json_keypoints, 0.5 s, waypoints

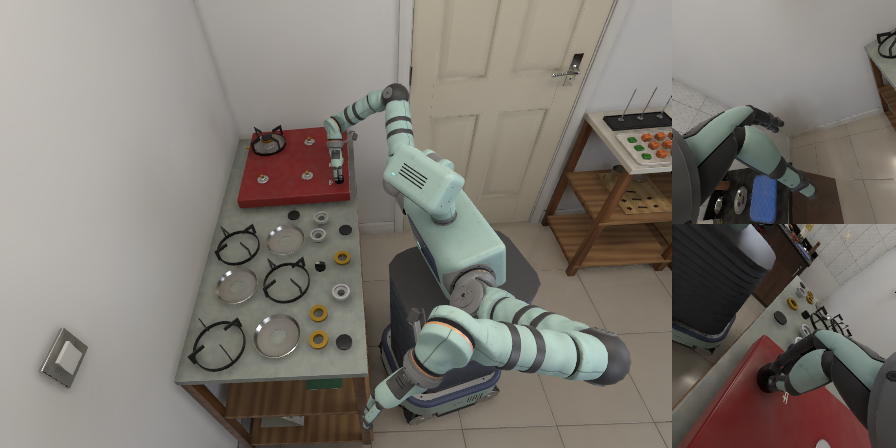R 243 -545 88, 1 2 -100, 36 93 2, 7, tips 12 28 105, 19 47 106, 3 49 105. L 399 426 386, 0 0 -100, -97 -25 0, 81, tips 13 10 103, 18 -89 104, 3 -90 105. Base. Camera 489 643 1118, -12 -67 -73, -96 27 -9
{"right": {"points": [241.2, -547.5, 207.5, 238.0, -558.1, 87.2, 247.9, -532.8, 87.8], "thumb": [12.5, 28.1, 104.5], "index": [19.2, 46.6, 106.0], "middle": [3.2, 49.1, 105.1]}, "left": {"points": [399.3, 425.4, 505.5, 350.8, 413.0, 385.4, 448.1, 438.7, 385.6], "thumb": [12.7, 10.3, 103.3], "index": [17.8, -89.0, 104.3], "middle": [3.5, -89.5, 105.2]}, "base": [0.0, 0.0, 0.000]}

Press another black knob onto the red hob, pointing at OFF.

{"right": {"points": [241.3, -547.3, 211.5, 237.3, -559.6, 91.2, 248.6, -531.3, 91.8], "thumb": [12.4, 26.8, 104.6], "index": [18.9, 47.6, 106.0], "middle": [3.1, 51.2, 105.1]}, "left": {"points": [400.3, 426.0, 504.2, 351.7, 413.5, 384.1, 449.0, 439.1, 384.3]}, "base": [-0.4, -0.4, -0.001]}
